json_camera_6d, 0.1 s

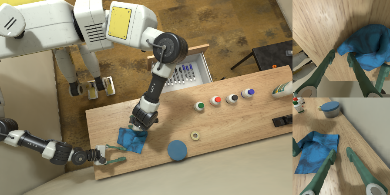R -135 330 938, 82 16 56, -4 97 -22, 34. L -87 148 976, -34 16 93, -12 97 -22, 40. Camera 1238, 0 -22 -98
{"right": {"position": [-0.135, 0.330, 0.938], "rotation": [0.576, -0.160, -0.802, -0.037, 0.975, -0.221], "gripper": 0.034}, "left": {"position": [-0.087, 0.148, 0.976], "rotation": [0.933, 0.188, 0.308, -0.124, 0.968, -0.217], "gripper": 0.040}}

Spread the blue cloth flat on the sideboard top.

{"right": {"position": [-0.135, 0.321, 0.943], "rotation": [0.577, -0.159, -0.801, -0.040, 0.974, -0.222], "gripper": 0.034}, "left": {"position": [-0.089, 0.149, 0.986], "rotation": [0.933, 0.182, 0.310, -0.117, 0.969, -0.218], "gripper": 0.028}}
